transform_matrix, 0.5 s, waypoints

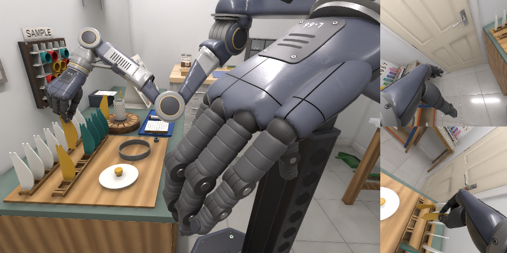R 590 -219 215, 22 -12 -97, 55 84 1, 0, tips 15 39 124, 17 53 125, 6 45 64, -10 41 58, -22 41 52. L 361 312 358, 0 0 -100, -100 0 0, 96, tips 15 12 123, 21 -106 124, 4 -106 125, -13 -107 122, -28 -104 102. Base. Camera 461 433 485, -34 -83 -44, -93 35 5
right matrix: -0.809 0.546 0.216 0.590 0.532 0.838 -0.124 -0.219 -0.249 0.014 -0.968 0.215; gripper: 0.000; thumb: 0.015 0.039 0.124; index: 0.017 0.053 0.125; middle: 0.006 0.045 0.064; ring: -0.010 0.041 0.058; little: -0.022 0.041 0.052
left matrix: 0.001 -1.000 -0.001 0.361 -1.000 -0.001 -0.003 0.312 0.003 0.001 -1.000 0.358; gripper: 0.096; thumb: 0.015 0.012 0.123; index: 0.021 -0.106 0.124; middle: 0.004 -0.106 0.125; ring: -0.013 -0.107 0.122; little: -0.028 -0.104 0.102
base: 0.000 0.000 0.000

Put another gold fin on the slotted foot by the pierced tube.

right matrix: -0.560 0.807 0.189 0.563 0.779 0.590 -0.213 -0.269 -0.284 0.028 -0.959 0.289; thumb: 0.016 0.048 0.121; index: 0.018 0.043 0.122; middle: 0.006 0.045 0.063; ring: -0.011 0.042 0.057; little: -0.022 0.042 0.051
